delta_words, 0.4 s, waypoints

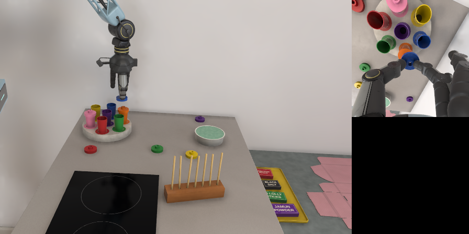R -199 516 1302, 0 100 5, -26 -5 96, 16, tips 0 -22 176, 30 95 176, 0 17 178, -30 99 174. Camera 687, 3 43 90, 100 -7 0

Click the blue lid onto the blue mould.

R left 50 down 25 away 29 tipaway 0 close 15t500507497i500500500m500489496r500498501
